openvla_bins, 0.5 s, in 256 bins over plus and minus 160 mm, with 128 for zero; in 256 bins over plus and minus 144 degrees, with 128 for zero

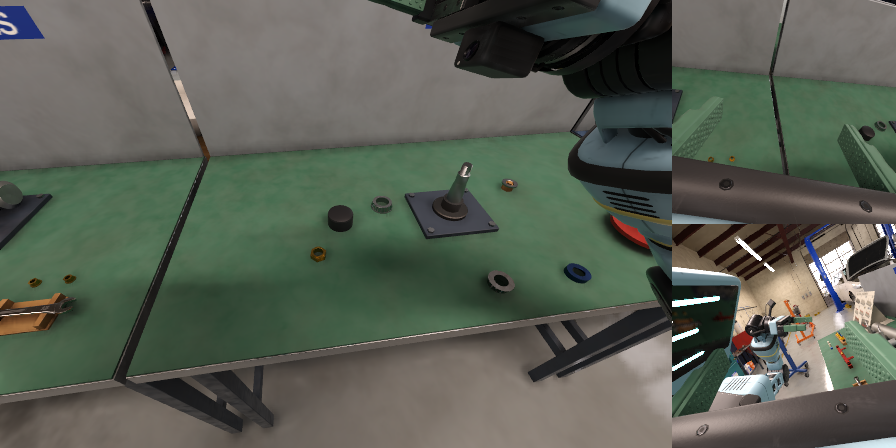R 17 -147 125, -96 -9 -26, -19 -47 86, 110. L -441 -66 121, 11 -39 92, 99 6 -9, 110. Base. Camera 429, 0 -70 -71

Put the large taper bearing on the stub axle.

124 66 180 122 127 150 255 128 128 128 128 128 128 255 128 128 128
